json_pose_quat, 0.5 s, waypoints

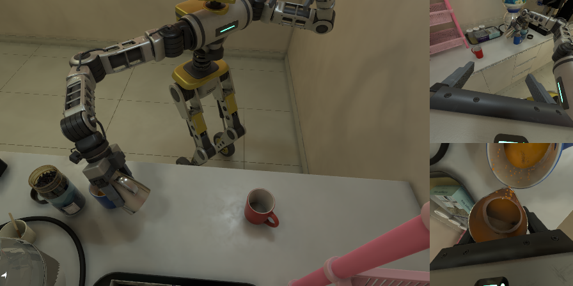R 400 -632 127, 55 4 -83, -65 65 -40, 79. L 312 68 396, 23 -87 -43, -96 -14 -22, 110. Camera 777 -654 749, -44 41 -80, 65 76 2
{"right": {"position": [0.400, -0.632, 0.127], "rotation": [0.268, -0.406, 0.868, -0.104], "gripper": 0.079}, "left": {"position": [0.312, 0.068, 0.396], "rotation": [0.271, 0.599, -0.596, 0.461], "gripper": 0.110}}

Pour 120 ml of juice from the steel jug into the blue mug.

{"right": {"position": [0.417, -0.608, 0.152], "rotation": [0.262, -0.441, 0.853, -0.100], "gripper": 0.069}}
